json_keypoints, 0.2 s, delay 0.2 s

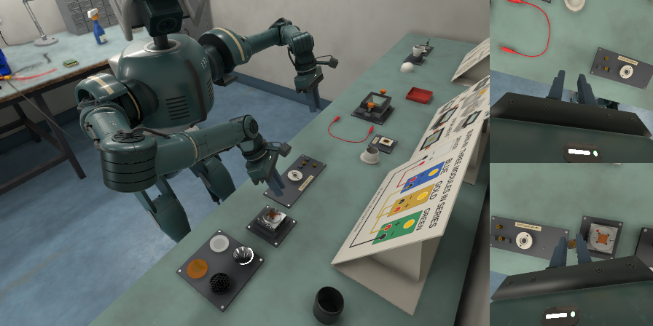R 432 -7 88, 44 18 -88, 38 -93 0, 18. L 353 331 159, 34 3 -94, 6 -100 -1, 25. Base. Camera 714 -489 671, -48 58 -66, 79 62 -3
{"right": {"points": [379.6, -28.3, 193.8, 424.8, 11.1, 88.1, 439.2, -24.2, 88.0]}, "left": {"points": [312.6, 327.3, 272.0, 354.4, 308.6, 158.8, 351.6, 353.8, 159.3]}, "base": [0.0, 0.0, 0.000]}

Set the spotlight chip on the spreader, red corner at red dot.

{"right": {"points": [386.9, -49.3, 198.4, 425.3, -4.8, 92.3, 443.1, -34.3, 92.0]}, "left": {"points": [312.6, 327.2, 272.0, 354.4, 308.6, 158.8, 351.6, 353.7, 159.3]}, "base": [-0.2, -0.2, 0.000]}
